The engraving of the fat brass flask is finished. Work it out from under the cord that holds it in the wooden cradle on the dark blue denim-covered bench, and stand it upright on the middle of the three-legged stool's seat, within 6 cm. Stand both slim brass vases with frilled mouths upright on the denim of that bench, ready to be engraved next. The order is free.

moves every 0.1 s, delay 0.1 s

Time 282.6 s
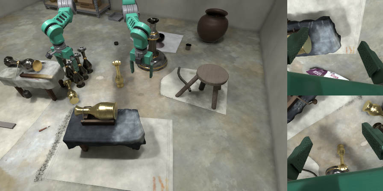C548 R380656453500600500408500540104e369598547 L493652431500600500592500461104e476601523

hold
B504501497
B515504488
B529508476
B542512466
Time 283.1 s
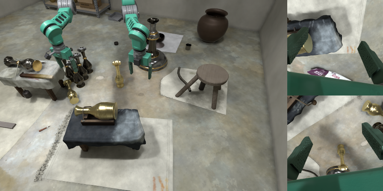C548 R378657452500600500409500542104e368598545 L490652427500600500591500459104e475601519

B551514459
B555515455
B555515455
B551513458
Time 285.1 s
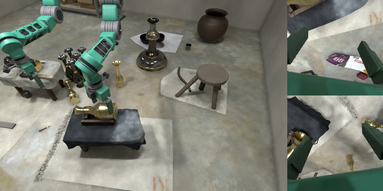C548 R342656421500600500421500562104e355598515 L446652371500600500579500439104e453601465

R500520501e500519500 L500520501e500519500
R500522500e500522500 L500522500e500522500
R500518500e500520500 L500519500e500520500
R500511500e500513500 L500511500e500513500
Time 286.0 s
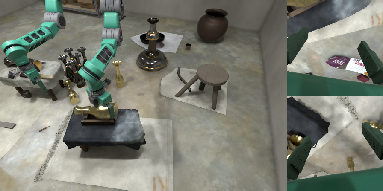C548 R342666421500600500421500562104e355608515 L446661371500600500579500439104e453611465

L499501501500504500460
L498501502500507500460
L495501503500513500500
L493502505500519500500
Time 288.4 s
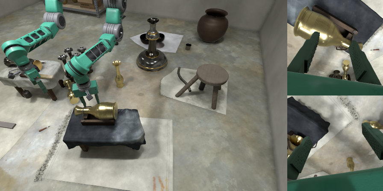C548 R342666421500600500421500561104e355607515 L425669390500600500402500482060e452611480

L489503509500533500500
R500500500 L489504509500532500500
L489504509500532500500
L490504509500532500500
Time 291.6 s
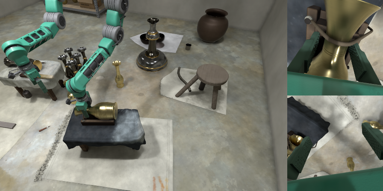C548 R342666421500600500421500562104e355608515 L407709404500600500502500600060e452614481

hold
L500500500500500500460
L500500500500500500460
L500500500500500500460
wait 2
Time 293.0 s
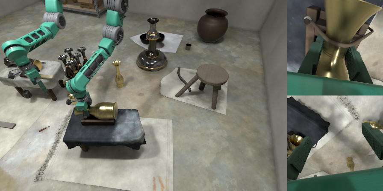C548 R342666421500600500421500562104e355608515 L407709404500600500502500600042e452614481

hold
hold
hold
L500499499496500500500
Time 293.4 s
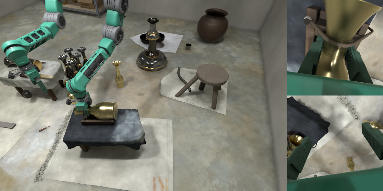C548 R342666421500600500421500562104e355608515 L407709404500600500502500600041e452614481

L499497498492500501500
L499495496486500503500
L499493495481500504500
L499492494476499505500
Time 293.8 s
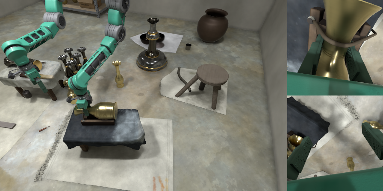C548 R342666421500600500421500562104e355608515 L406708403497599487501513599041e455614486

L500491494474498505500
L500491493474498504500
L500492493474497503500
L500491493473497502500
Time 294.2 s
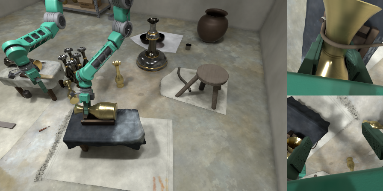C548 R343666422500600500421500562104e355608515 L407706401492588454498546589041e464613498

L499491494473497503500
L499491495474498502500
L500492495474498501500
L500492495474497501500
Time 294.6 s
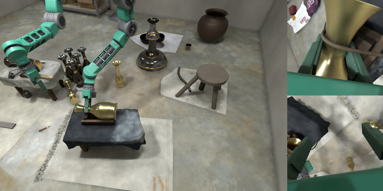C548 R343666421500600500421500562104e355608515 L407703399491566425492575566041e472613502

L499492495473497500500
L499491495473497500500
L498491496473498498500
L499490497475499493500
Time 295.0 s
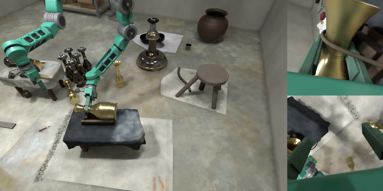C548 R343666421500600500421500562104e355608515 L407700398494534406489593534041e471616496

L499490498478500487500
L499491499482500482500
L499493500485500478500
L499495499491500476500
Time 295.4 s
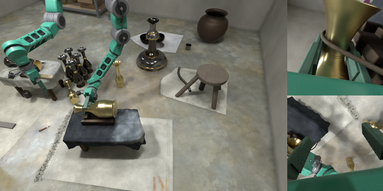C548 R342666421500600500421500562104e355608515 L407697397498505400507600505041e461619489

L499497499497501474500
L499498499500500473500
L498498500500500473500
L496497500500500474500
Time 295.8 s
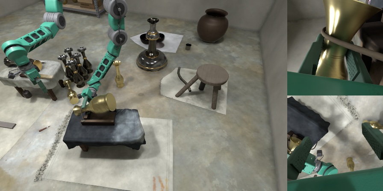C548 R343666421500600500421500562104e355608515 L406696397498500400541591499041e457619486

L493496499500500473500
L492496499500500473500
L492495499500500474500
L491491499500500474500
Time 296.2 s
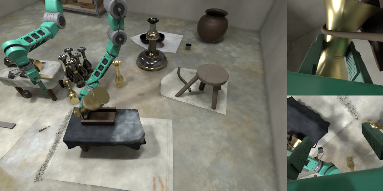C548 R342666421500600500421500562104e355608515 L403695398498500400572569499041e456619486

L491487499500500475500
L493483500500500478500
L498480500499500483500
L508481499499500487500
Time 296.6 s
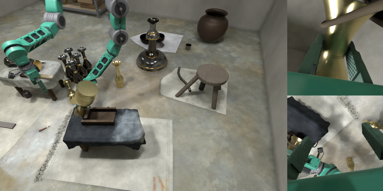C548 R342666421500600500421500562104e355608515 L400689398498501400591542498041e458619487

L518484499499500491500
L526488500499500494500
L528491500499500496500
L526493500
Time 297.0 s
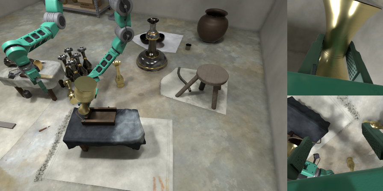C548 R343666421500600500421500561104e355608515 L408684397498500400595531498041e467617492

L521493500499499498500
L513496500
hold
L500499499
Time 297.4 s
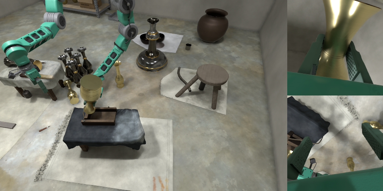C548 R343666421500600500421500562104e355608515 L415682398498500400596529498041e472615497

hold
hold
hold
hold
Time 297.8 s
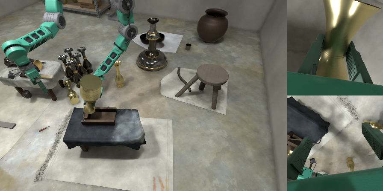C548 R342666421500600500421500562104e355608515 L415682397498500400596529498041e472615497

hold
hold
hold
hold
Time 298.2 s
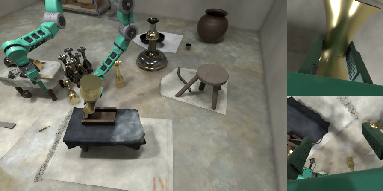C548 R342666421500600500421500562104e355608515 L415682397498500400596529498041e472615497

hold
hold
hold
hold
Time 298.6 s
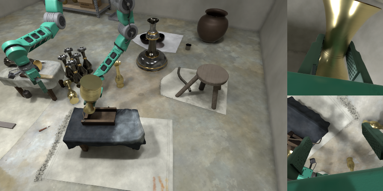C548 R342666421500600500421500562104e355608515 L415682397498500400596529498041e472615497

hold
hold
hold
hold
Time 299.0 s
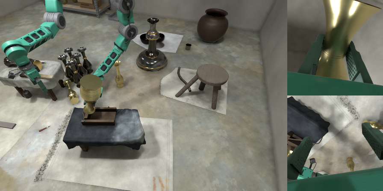C548 R342666421500600500421500562104e355608515 L415682397498500400596529498041e472615497

hold
hold
hold
hold
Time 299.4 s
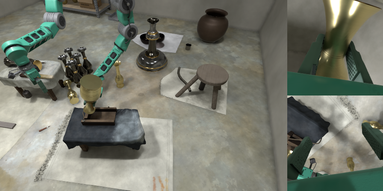C548 R342666421500600500421500562104e355608515 L415682397498500400596529498041e472615497

hold
hold
hold
hold
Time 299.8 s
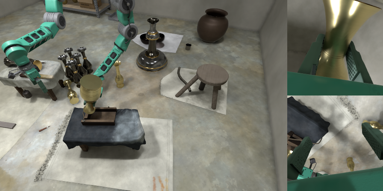C548 R342666421500600500421500562104e355608515 L415682397498500400596529498041e472615497

hold
hold
hold
hold
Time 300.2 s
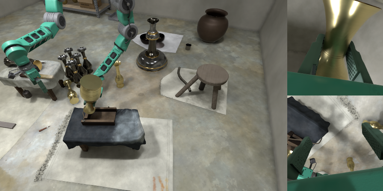C548 R342666421500600500421500562104e355608515 L415682397498500400596529498041e472615497

hold
hold
hold
hold
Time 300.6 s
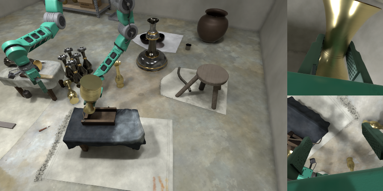C548 R342666421500600500421500562104e355608515 L415682397498500400596529498041e472615497

hold
hold
hold
hold
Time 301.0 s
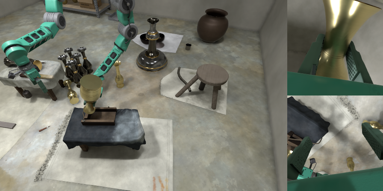C548 R342666421500600500421500562104e355608515 L415682397498500400596529498041e472615497

hold
hold
hold
hold
